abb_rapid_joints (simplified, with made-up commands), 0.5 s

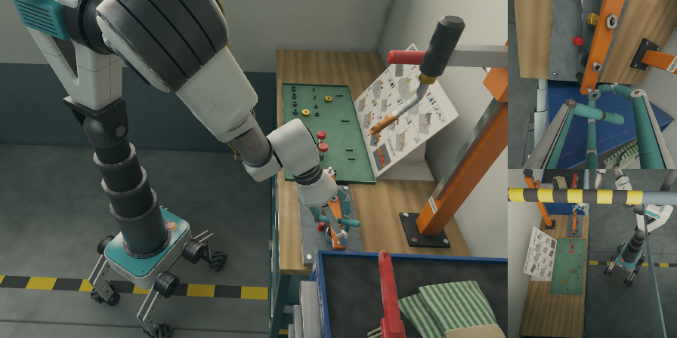R joints 51 136 -118 133 15 -36 124, 64 -699 900, 11 -47 -87, 20 -85 49, 48, tips 0 53 154, 18 8 200, -16 7 199. Torso joints 401. Base. Camera -421 -735 1583, 60 34 -72, 51 -86 2
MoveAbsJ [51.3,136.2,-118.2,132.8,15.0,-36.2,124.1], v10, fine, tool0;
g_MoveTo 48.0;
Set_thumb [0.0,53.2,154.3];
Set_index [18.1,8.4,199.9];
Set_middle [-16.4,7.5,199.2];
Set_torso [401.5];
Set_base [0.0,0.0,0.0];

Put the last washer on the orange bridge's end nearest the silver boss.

MoveAbsJ [53.3,136.0,-120.3,132.2,13.0,-36.4,124.8], v20, fine, tool0;
g_MoveTo 33.1;
Set_thumb [0.0,52.6,155.0];
Set_index [9.3,7.1,197.7];
Set_middle [-8.4,5.3,197.7];
